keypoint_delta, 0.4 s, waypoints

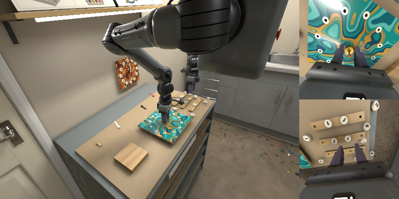R 271 529 959, 0 100 0, 60 0 80, 36. L 57 571 696, 0 100 0, -41 0 -91, 34. Base. Camera 633, -4 52 85, 100 7 0

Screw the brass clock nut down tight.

L500500500537500498462500502 B500500500
